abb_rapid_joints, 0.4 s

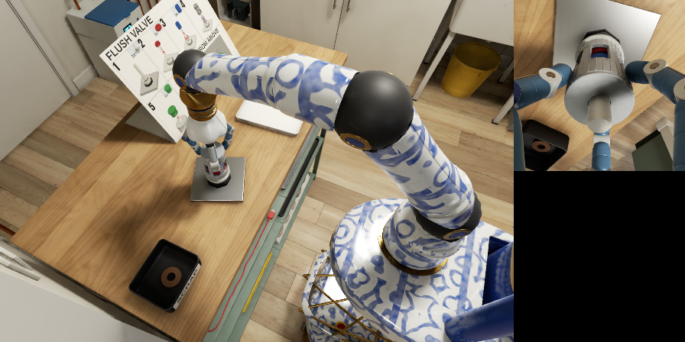R joints -30 34 -39 85 22 69 160, 563 34 122, 0 0 -100, -99 -14 0, 55, tips 0 -36 147, 32 16 146, -29 20 147. Torso joints 484. Base. Camera 248 400 761, 26 -48 -84, -90 -44 -3
MoveAbsJ [-30.5,33.6,-39.2,85.4,22.1,68.7,160.2], vmax, fine, tool0;
g_MoveTo 55.0;
Set_thumb [0.0,-35.7,146.5];
Set_index [32.1,15.7,146.4];
Set_middle [-28.9,19.8,146.6];
Set_torso [483.6];
Set_base [0.0,0.0,0.0];

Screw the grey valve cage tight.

MoveAbsJ [-30.6,32.9,-39.6,84.2,21.6,70.5,160.8], vmax, fine, tool0;
g_MoveTo 58.4;
Set_thumb [0.0,-37.5,146.5];
Set_index [32.9,16.5,146.5];
Set_middle [-30.7,20.7,146.7];
